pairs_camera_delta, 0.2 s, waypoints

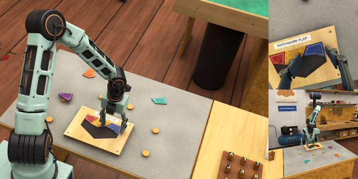R -90 153 1484, -9 70 71, 93 31 -19, 76. Base. Camera 1209, 10 -70 -71

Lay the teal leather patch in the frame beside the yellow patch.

position x=+0 y=+0 z=+0 rotation rx=+0.0 ry=+0.0 rz=+0.0 grip=+1 | base forward=+0 left=+0 turn_left=+0.0
